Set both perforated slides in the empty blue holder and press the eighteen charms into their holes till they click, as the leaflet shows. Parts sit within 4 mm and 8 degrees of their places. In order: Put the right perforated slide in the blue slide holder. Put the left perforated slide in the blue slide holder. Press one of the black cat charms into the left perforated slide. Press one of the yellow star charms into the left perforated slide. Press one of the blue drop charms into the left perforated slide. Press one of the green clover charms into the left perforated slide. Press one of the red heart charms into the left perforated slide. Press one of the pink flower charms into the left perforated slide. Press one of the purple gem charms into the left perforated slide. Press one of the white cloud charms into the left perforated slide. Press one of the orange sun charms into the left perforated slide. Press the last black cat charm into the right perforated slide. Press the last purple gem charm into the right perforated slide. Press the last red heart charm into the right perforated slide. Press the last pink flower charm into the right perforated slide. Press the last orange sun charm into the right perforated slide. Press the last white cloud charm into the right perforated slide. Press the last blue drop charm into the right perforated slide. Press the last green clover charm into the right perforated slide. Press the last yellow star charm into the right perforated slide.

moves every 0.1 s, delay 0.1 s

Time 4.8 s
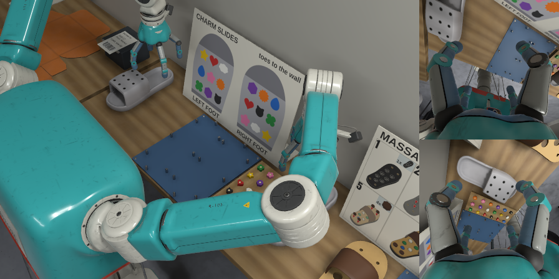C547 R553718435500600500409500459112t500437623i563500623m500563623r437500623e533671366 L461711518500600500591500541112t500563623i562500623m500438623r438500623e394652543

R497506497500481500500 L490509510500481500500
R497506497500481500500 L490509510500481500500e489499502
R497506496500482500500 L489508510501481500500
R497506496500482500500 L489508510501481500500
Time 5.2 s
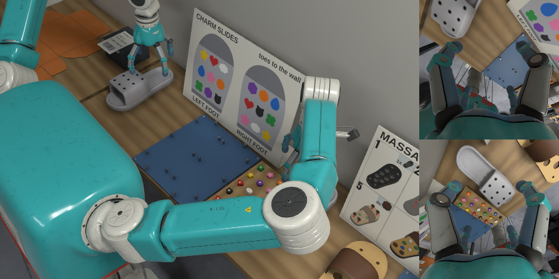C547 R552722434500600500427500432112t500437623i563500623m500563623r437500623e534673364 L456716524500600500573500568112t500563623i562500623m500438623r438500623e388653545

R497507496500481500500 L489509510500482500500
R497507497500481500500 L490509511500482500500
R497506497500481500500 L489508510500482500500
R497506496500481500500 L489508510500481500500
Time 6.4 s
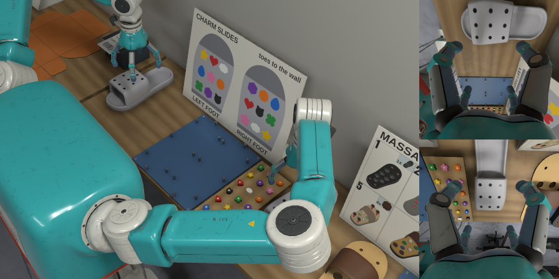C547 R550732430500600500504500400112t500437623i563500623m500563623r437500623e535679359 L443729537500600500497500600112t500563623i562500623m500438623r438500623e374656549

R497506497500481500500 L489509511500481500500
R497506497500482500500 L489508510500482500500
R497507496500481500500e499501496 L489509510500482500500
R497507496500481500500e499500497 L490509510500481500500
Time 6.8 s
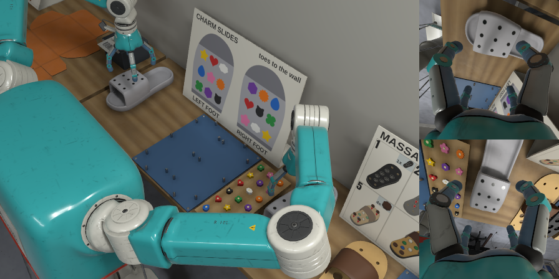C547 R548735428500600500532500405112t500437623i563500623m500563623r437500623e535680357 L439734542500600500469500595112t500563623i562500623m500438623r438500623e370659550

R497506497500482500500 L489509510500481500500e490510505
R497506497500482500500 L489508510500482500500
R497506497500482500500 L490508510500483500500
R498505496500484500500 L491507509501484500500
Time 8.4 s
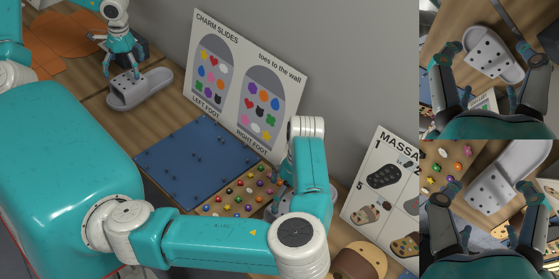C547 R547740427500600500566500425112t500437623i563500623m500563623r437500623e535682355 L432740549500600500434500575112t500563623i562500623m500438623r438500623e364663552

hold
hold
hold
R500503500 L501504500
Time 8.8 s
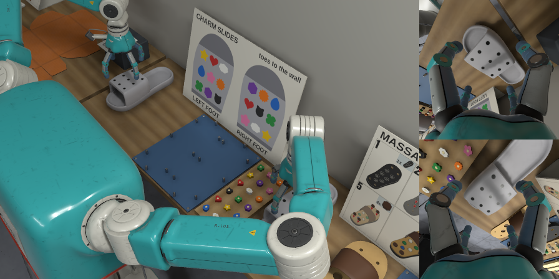C547 R547740426500600500566500425112t500437623i563500623m500563623r437500623e535682355 L432739548500600500434500575112t500563623i562500623m500438623r438500623e364663552

R501509501 L502510500
R501519503 L502519500e507509506
R502527503 L502526500e509513508
R501528501 L502528500
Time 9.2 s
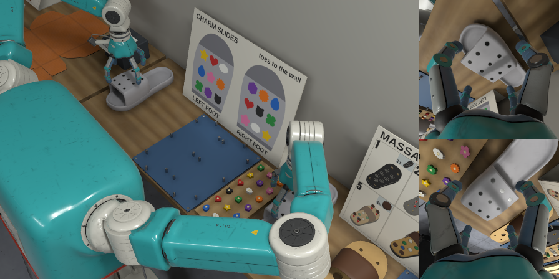C547 R548748428500600500566499425112t500437623i563500623m500563623r437500623e536685357 L433748549500600500434500575112t500563623i562500623m500438623r438500623e367666554

R500525500 L501525500
R499519499 L499518499
R499511499 L498511499
R499505499 L499505499
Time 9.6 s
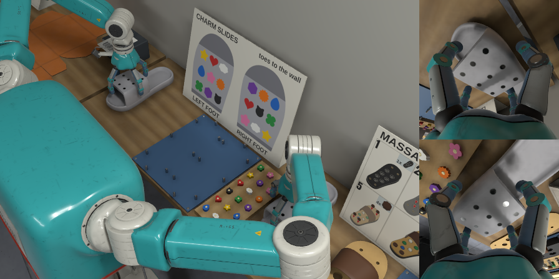C547 R548756428500600499566499425112t500437623i563500623m500563623r437500623e537688357 L434756549500600500434500575112t500563623i562500623m500438623r438500623e370669555

R499501500
L500499500
L499499500
L499499500
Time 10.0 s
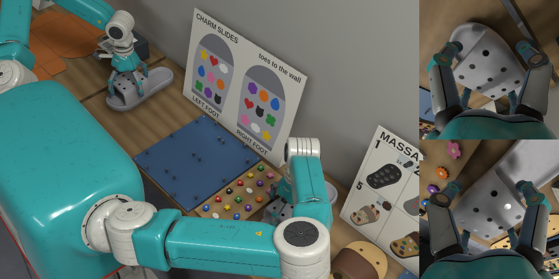C547 R548757428500600500566500425112t500437623i563500623m500563623r437500623e537689358 L434757549500600500434500575112t500563623i562500623m500438623r438500623e370670556

hold
hold
Li496500501r504500501
hold
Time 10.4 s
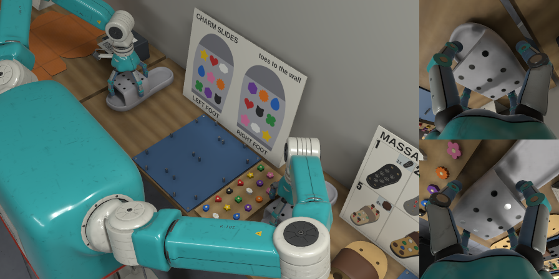C547 R548757428500600500566500425112t500437623i563500623m500563623r437500623e537689358 L434757549500600500434500575112t500563623i562500623m500438623r438500623e370670556

Li496500501r504500501
Li496500501r504500501
Li496500501r504500501
Li496500501r504500501
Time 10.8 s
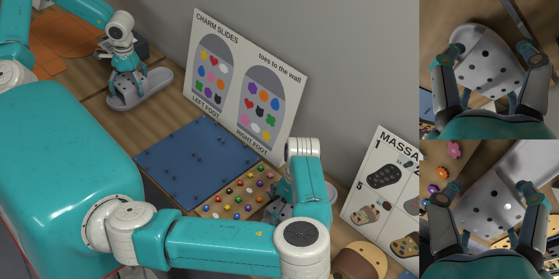C547 R548757428500600500566500425112t500437623i563500623m500563623r437500623e537689358 L434757549500600500434500575112t500563623i558500624m500438623r442500624e370670556

Li496500500r504500500
Li496500500r504500500
Li496500500r504500500
Li496500500r504500500
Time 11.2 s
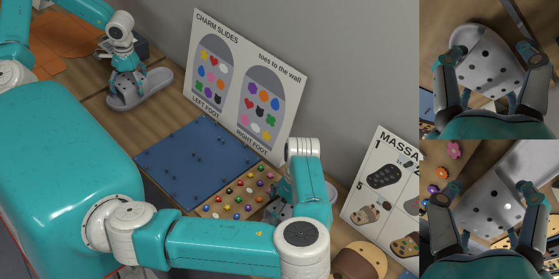C547 R548757428500600500566500425112t500437623i563500623m500563623r437500623e537689358 L434757549500600500434500575112t500563623i553500625m500438623r447500625e370670556

Li496500500r504500500
Li496500500r504500500
Li496500500r504500500
L499498499i496500500r504500500
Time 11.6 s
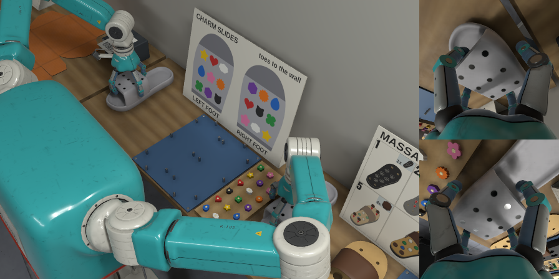C547 R548757428500600500566500425112t500437623i563500623m500563623r437500623e537689358 L434757549500600500434500575112t500563623i550500625m500438623r450500625e370670556

L499496499
L499492499
L498487498
L496482495
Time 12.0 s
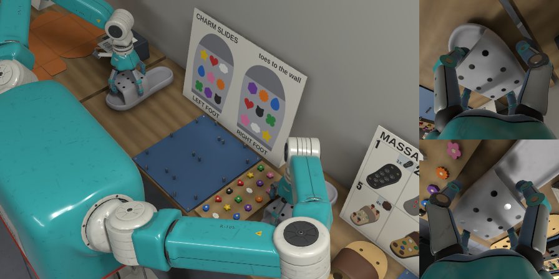C547 R548757428500600500566500425112t500437623i563500623m500563623r437500623e537689358 L433755549500600500434500575112t500563623i549500625m500438623r450500625e369669555

L494477491500501500500
L492476486500503500500
L492478481500505500500
L496483479500509500500
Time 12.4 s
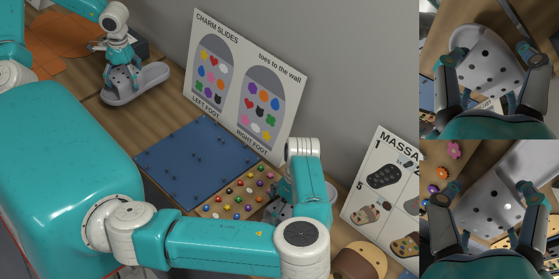C547 R548757428500600500566500425112t500437623i563500623m500563623r437500623e537689358 L430745543500600500437500578112t500563623i549500625m500438623r450500625e364666553

L501489479500513500500
L506493480500516500500e512492497
L510496481500518500500e516492498
L512498482500518500500e520493498
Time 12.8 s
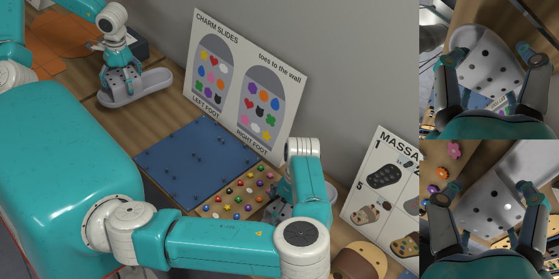C547 R548757428500600500566500425112t500437623i563500623m500563623r437500623e537689358 L433743534500600500456500590112t500563623i549500625m500438623r450500625e368663552

L512499482499518500500
L512498482499519499500
L512498483500518499500
L512498482500518500500
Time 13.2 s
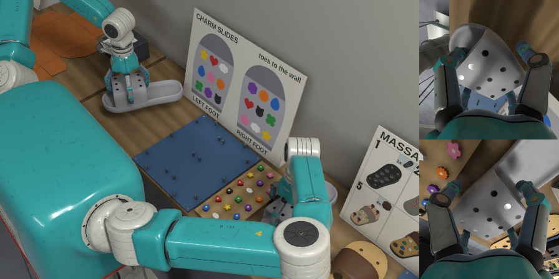C547 R548757428500600500566500425112t500437623i563500623m500563623r437500623e537689358 L438743527500600500483500598112t500563623i549500625m500438623r451500625e376662552

L512499482500518500500
L513499483500519499500
L513498484500519499500
L513498483500518500500
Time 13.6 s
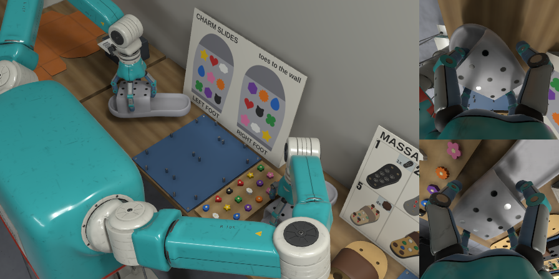C547 R548757428500600500566500425112t500437623i563500623m500563623r437500623e537689358 L444743520500600500511500599112t500563623i549500625m500438623r451500625e385661551

L513498483500518500500
L513498484500518499500
L513498484500518499500e520498493
L513498484500518500500
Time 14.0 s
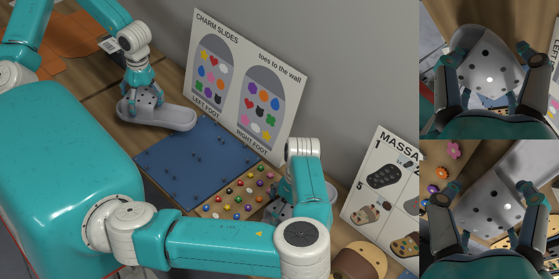C547 R548757428500600500566499425112t500437623i563500623m500563623r437500623e537689358 L450743513500600500538500593112t500563623i549500625m500438623r451500625e394661549

L514498483500518500500
L514499484499518499500
L513499485499518499500
L514498484500518500500
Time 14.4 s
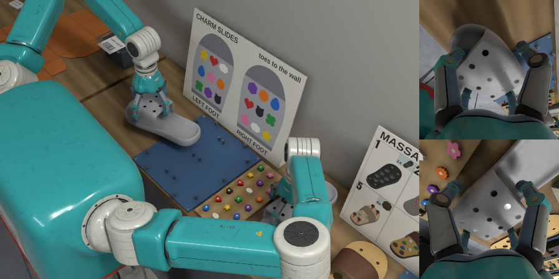C547 R548757428500600500566500425112t500437623i563500623m500563623r437500623e537689358 L457743506500600499561500579112t500563623i549500625m500438623r451500625e403661546

L514498484500518500500
L515498485500518499500
L515498486500519499500
L515499486500519500500
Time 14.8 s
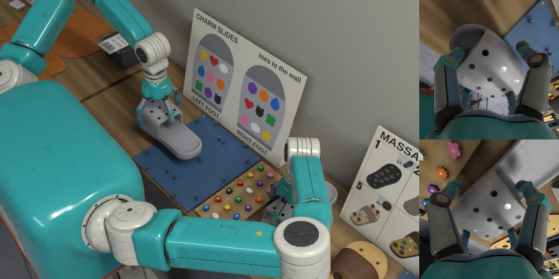C547 R548757428500600500566500425112t500437623i563500623m500563623r437500623e537689358 L464743500500600500581500559112t500563623i548500625m500438623r451500625e411663543

L516499486500518500500
L516498486500518499500
L516498487500518499500
L516498488500518500500
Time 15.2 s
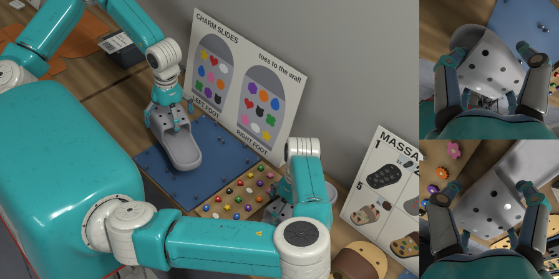C547 R548757428500600500566500425112t500437623i563500623m500563623r437500623e537689358 L471743494500600500594500534112t500563623i548500625m500438623r451500625e419666539

L517498488500518500500
L517498488500518499500
L517499488500518499500e515505488
L518499489500518500500
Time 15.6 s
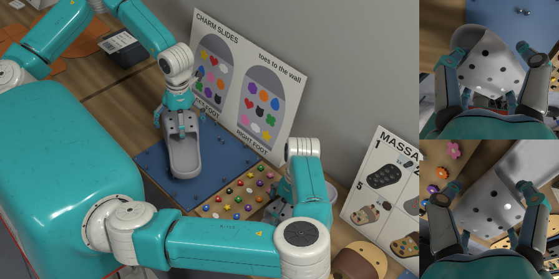C547 R548757428500600500566500425112t500437623i563500623m500563623r437500623e537689358 L479743489500600500600500507112t500563623i548500625m500438623r451500625e426669535

L518498489500518500500
L518498490500518500500
L518498490500518499500
L518498490500518499500
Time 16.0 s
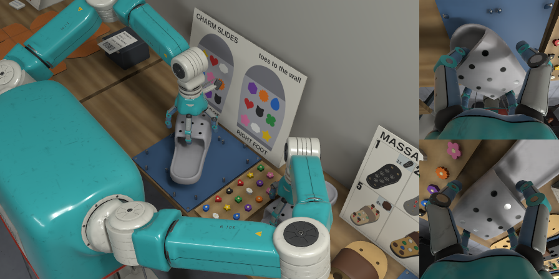C547 R548757428500600500566500425112t500437623i563500623m500563623r437500623e537689358 L487743485500600500598500479112t500563623i548500625m500438623r451500625e433673530

L518498491500518500500
L518499491500519500500
L518499490500519500500
L518499490500518499500
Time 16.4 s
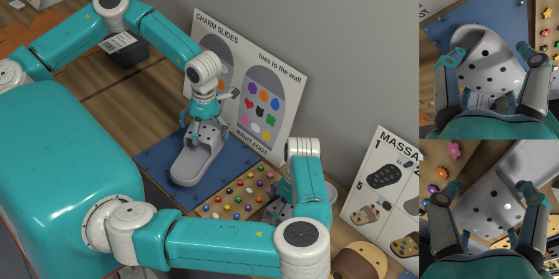C547 R548757428500600500566500425112t500437623i563500623m500563623r437500623e537689358 L496743481500600500588500453112t500563623i548500625m500438623r451500625e439677524

L518499490500517499500
L517500491500517500500
L515502492500515500500
L513505493500512500500
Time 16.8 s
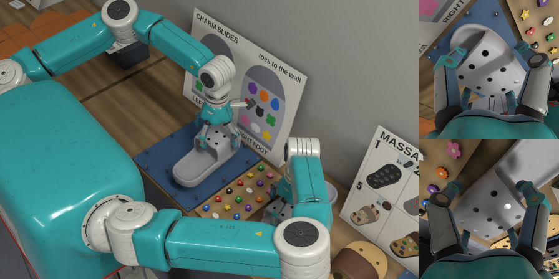C547 R548757428500600500566500425112t500437623i563500623m500563623r437500623e537689358 L503744478500600500574500432112t500563623i548500625m500438623r451500625e444681518

L510507495500508500500
L506507496500505499500
L503506497500503499500
L500504499
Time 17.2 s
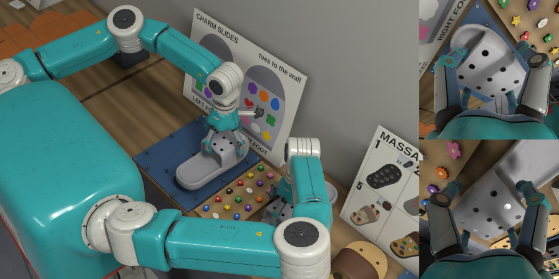C547 R548757428500600500566500425112t500437623i563500623m500563623r437500623e537689358 L507747476500600500567500426112t500563623i548500625m500438623r451500625e446684515

hold
L500499500
hold
L499499499
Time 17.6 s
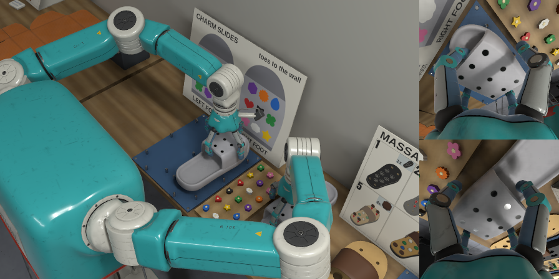C547 R548757428500600500566500425112t500437623i563500623m500563623r437500623e537689358 L507748476500600500567500426112t500563623i548500625m500438623r451500625e446685515

hold
hold
hold
hold
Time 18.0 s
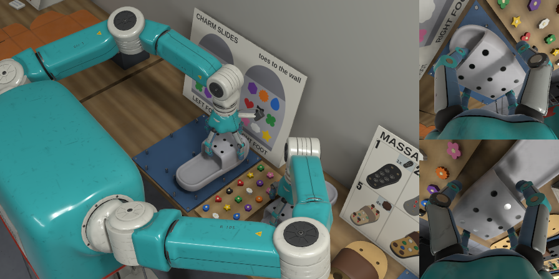C547 R548757428500600500566500425112t500437623i563500623m500563623r437500623e537689358 L507748476500600500567500426112t500563623i548500625m500438623r451500625e446685515

hold
hold
hold
L495501500500501501500
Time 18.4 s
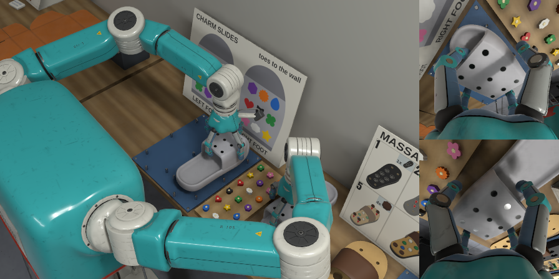C547 R548757428500600500566500425112t500437623i563500623m500563623r437500623e537689358 L507748476500600500567500426112t500563623i548500625m500438623r451500625e446685515

L492505500500502501500
L494509500
L498511500
L499511499
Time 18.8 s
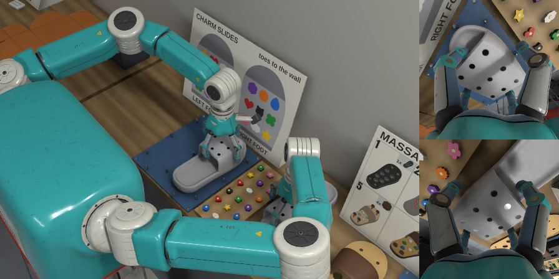C547 R548757428500600500566500425112t500437623i563500623m500563623r437500623e537689358 L505752476500600500566500425112t500563623i548500625m500438623r451500625e446686516

L499509499
L499505500
hold
hold
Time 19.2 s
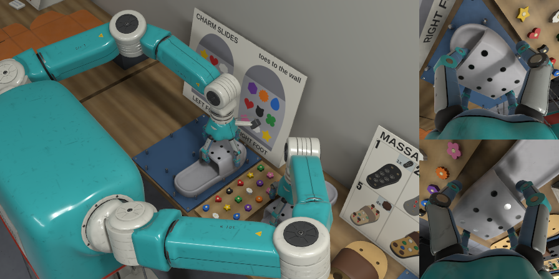C547 R548757428500600500566500425112t500437623i563500623m500563623r437500623e537689358 L505755477499600500566500425112t500563623i548500625m500438623r452500625e446688516

L499498499i498500500r503500500
hold
hold
Lr502500500
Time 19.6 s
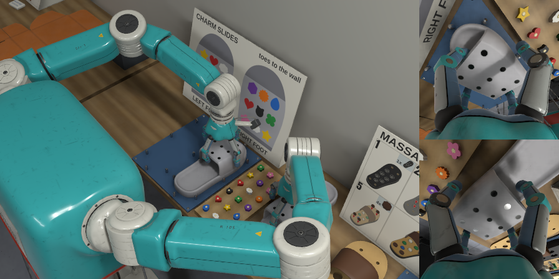C547 R548757428500600500566500425112t500437623i563500623m500563623r437500623e537689358 L505755476499600500566500425112t500563623i548500625m500438623r453500625e446688516

Li499500500r501500500
Lt500501500i501500500m500499500r499500500
Lt500503500i502500500m500497500r497500500
Lt500504500i504500500m500496500r496500500
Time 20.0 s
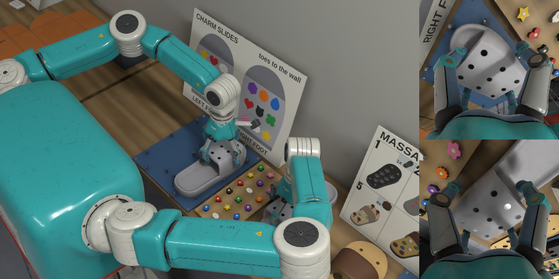C547 R548757428500600500566500425112t500437623i563500623m500563623r437500623e537689358 L505755476499600500566500425114t500564623i549500625m500437623r451500625e446688516

Lt500502500m500498500r496500500
Lm500502500
Lt500498500i507500500m500505500r493500500
Lt500497500i508500499r492500499
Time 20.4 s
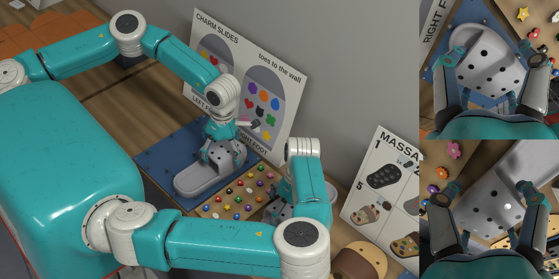C547 R548757428500600500566500425112t500437623i563500623m500563623r437500623e537689358 L505755476499600500566500425115t500566623i553500625m500437623r447500625e446688516

Lt500496500i507500499r493500499
hold
Lt500498500
Li502500499r498500499
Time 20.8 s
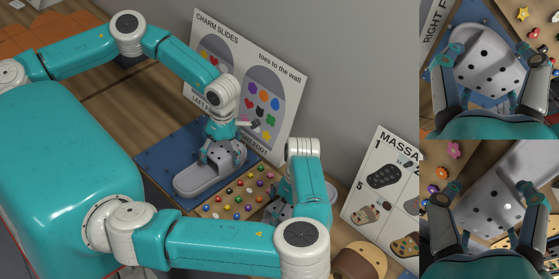C547 R548757428500600500566500425112t500437623i563500623m500563623r437500623e537689358 L505755476499600500566500425109t500562623i559500624m500439623r440500624e446688516

Ri496500501r504500501 Lt500499500
hold
Ri496500501r504500501
Ri496500501r504500501
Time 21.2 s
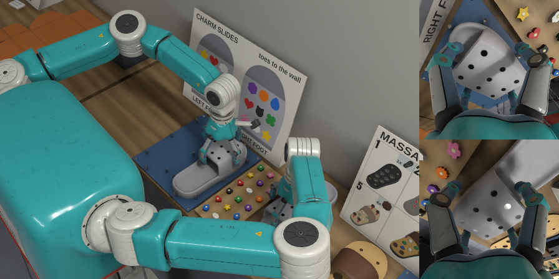C547 R548757428500600500566500425112t500437623i559500624m500563623r441500624e537689358 L505755476499600500566500425108t500561623i561500623m500439623r439500623e446688516

Ri496500501r504500501
Ri496500501r504500501
Ri496500501r504500501
Ri496500500r504500500
Ri496500500r504500500
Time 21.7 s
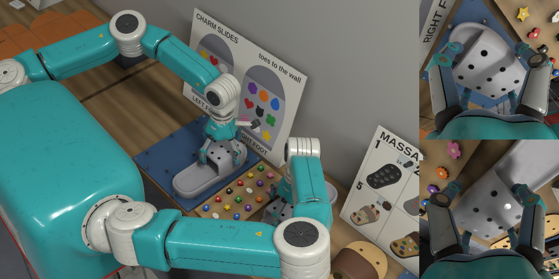C547 R548757428500600500566500425112t500437623i553500625m500563623r447500625e537689358 L505755476499600500566500425108t500561623i561500623m500439623r439500623e446688516

Ri496500500r504500500
Ri496500500r504500500
Ri496500500r504500500
Ri496500500r504500500
Ri496500500r504500500
Ri496500500r504500500 L499492500
R499496499 L499484500
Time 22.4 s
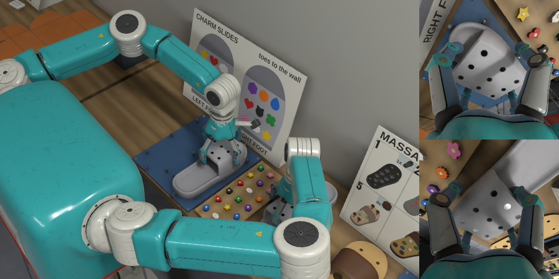C547 R548757428500600500566500425112t500437623i550500625m500563623r451500625e537689358 L505755476499600500566500425108t500561623i561500623m500439623r439500623e446688516

R499491499 L499470500
R498487498 L496460503
R494481495 L483464514
R490476492 L469475525
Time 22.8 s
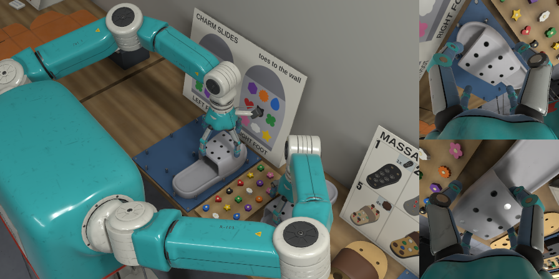C547 R547754427500600500566500425112t500437623i550500625m500563623r451500625e536687356 L504742478500600500566500425108t500561623i561500623m500439623r439500623e442680520

R485472490500501500500e492485487 L461485532e469483540
R481471488500502500500 L458492534e465486540
R478472489500505500500 L458495534500500500500
R478475492500509500500 L458496535
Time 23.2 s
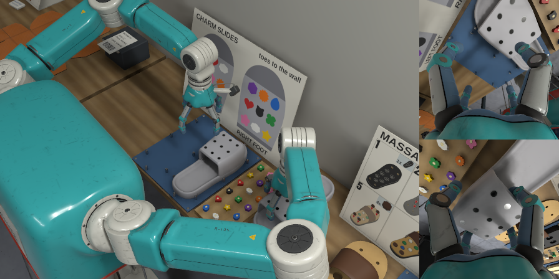C547 R541743422500600500564500424112t500437623i549500625m500563623r451500625e533681350 L487737491500600500566500425108t500561623i561500623m500439623r439500623e427674537

R480479498500512500500 L458496535
R482483503500515500500 L458496534
R484486508500517500500 L458496534
R485489510500518500500 L457495535
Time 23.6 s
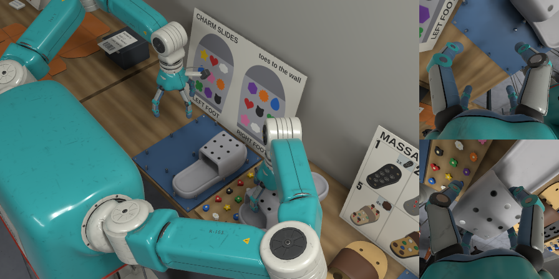C547 R533735422500600500548500412112t500437623i549500625m500563623r451500625e532678350 L468736507500600500566500425108t500561623i561500623m500439623r439500623e407673550

R486491512500518500500 L458495535e448498519
R485493513500518500500 L458495535500499501500e446498515
R485494514500518500500 L458495534e446501511
R486496514500518500500 L457496535e443504508
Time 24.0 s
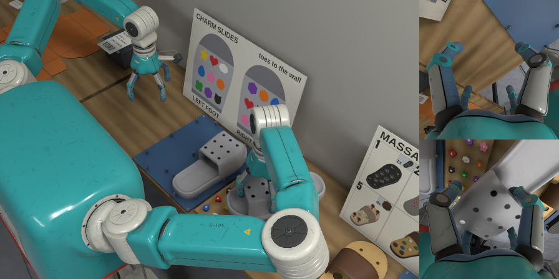C547 R526732428500600500523500403112t500437623i549500625m500563623r451500625e533676356 L450734522500600500566500425108t500561623i561500623m500439623r439500623e383673557

R486497515500518500500 L458496535e444505503
R486498515500519500500 L458495534e445505498
R486499515500519500500 L460495533e449506495
R486498515500518499500 L465496529e456505493
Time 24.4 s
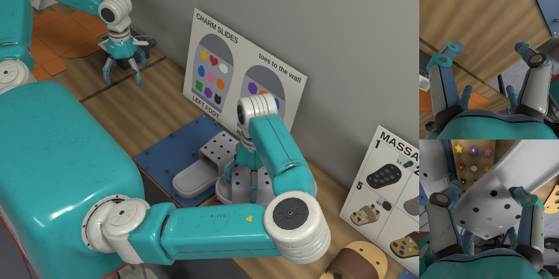C547 R520731434500600500495500400112t500437623i549500625m500563623r451500625e534675364 L431733536500600499567500425108t500561623i561500623m500439623r439500623e359675556

R486498515500518499500 L474497521
R487499515501518500500 L484498513
R487499515501519500500 L493498506
R487498515500519500500
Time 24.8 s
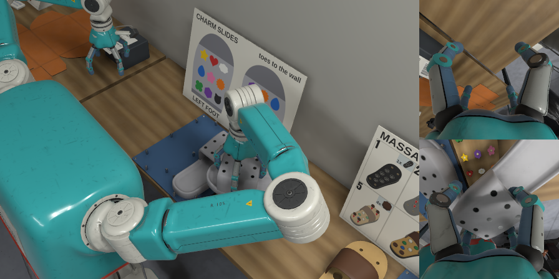C547 R514731441500600500468500405112t500437623i549500625m500563623r452500625e535673372 L422732545500600499566500425108t500561623i561500623m500439623r439500623e350676554

R486498516500518500500e498493520
R487498516500518500500e497493521
R487498516500518500500e497494521
R487498516500519500500e496494521
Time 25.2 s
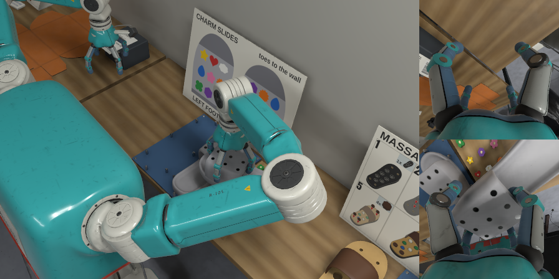C547 R509731448500600500443500418112t500437623i549500625m500563623r452500625e533670381 L422732545500600500566500425108t500561623i561500623m500439623r439500623e350676554

R488498516500519500500 L499499500
R488498516500518499500
R489499517500518499500
R489499517500518500500
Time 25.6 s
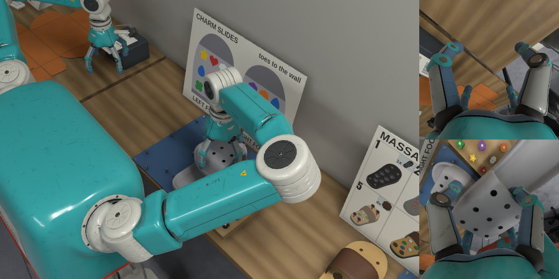C547 R503731455500600500422500437112t500437623i549500625m500563623r452500625e531668390 L421732545500600500566500425108t500561623i561500623m500439623r439500623e350676554

R489498517500518500500
R490498518500518500500
R490498518500519500500
R490498518500519500500
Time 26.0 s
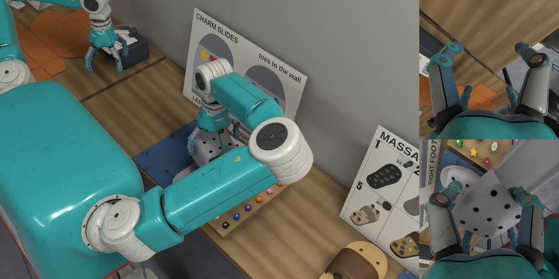C547 R499731463500600500408500461112t500437623i549500625m500563623r452500625e528666399 L421732545500600500566500425108t500561623i561500623m500439623r439500623e350676554

R491498518500518500500
R492498518500518499500
R492498518501518499500
R492498518501518500500
